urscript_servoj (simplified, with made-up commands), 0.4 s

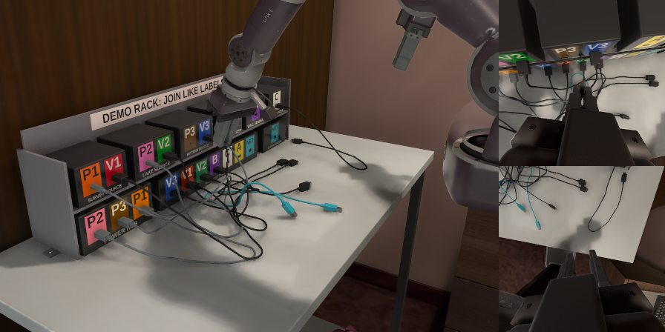R joints 32 -6 18 128 25 33 -73, 333 -300 293, 27 11 -96, 34 -94 -1, 29. L joints -15 50 9 81 8 16 -12, 612 32 151, 40 -15 -91, -33 -94 1, 10. Torso joints 844. Base. Camera 42 852 490, 48 -79 -38, -85 -52 1
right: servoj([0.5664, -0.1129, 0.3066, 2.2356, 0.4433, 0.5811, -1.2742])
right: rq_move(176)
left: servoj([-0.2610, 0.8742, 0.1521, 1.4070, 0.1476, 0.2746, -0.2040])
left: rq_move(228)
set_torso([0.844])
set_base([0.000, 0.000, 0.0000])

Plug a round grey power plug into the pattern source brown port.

left: servoj([-0.2878, 0.9764, 0.1106, 1.2730, -0.2533, 0.3633, 0.4432])
left: rq_move(255)
set_base([0.000, 0.000, -0.0001])
